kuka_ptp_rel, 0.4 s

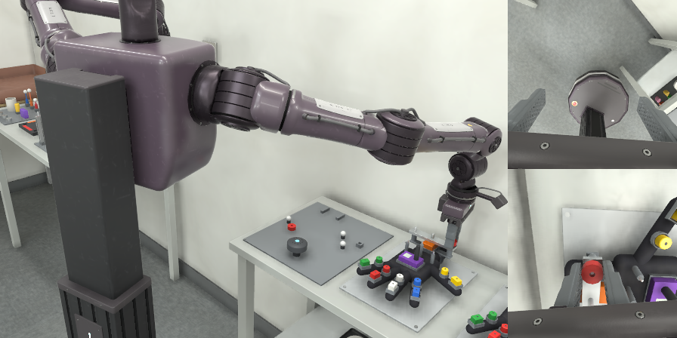R joints 61 62 -64 41 -80 -9 163, 471 -601 89, 0 0 -100, -99 15 0, 24. L joints 146 54 -139 117 -76 27 166, 424 286 315, 0 0 -100, 39 -92 0, 110. Torso joints 800. Base. Camera -679 -684 747, 79 45 -41, 50 -87 1

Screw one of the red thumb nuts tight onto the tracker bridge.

R: PTP_REL {A1 0.09, A2 -0.12, A3 -0.06, A4 -0.22, A5 -0.01, A6 -0.02, A7 -0.07}
R: GRIP(38.7)
L: PTP_REL {A1 -0.07, A2 -0.08, A3 0.01, A4 -0.09, A5 0.04, A6 0.03, A7 -0.01}
